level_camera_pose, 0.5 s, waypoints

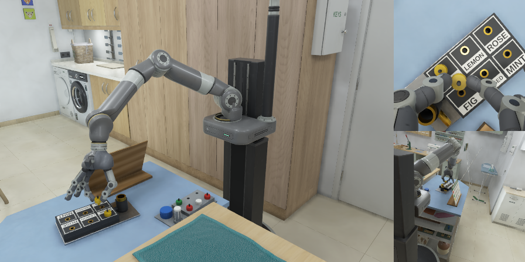R -387 623 995, -4 94 -33, -99 0 14, 20, tips 0 -23 176, 30 101 174, 0 20 178, -30 100 175. Base. Camera 737, -1 34 94, 100 1 0
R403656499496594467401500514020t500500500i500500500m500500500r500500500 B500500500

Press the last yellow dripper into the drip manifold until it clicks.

R380656490493594466402499519005t500509496i500498501m500485495
